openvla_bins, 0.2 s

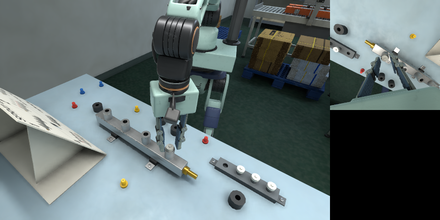R 14 89 499, -2 77 63, -98 11 -17, 34. Base. Camera 496, 3 -77 -63

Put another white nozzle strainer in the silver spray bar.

130 120 121 128 128 128 62 128 128 128
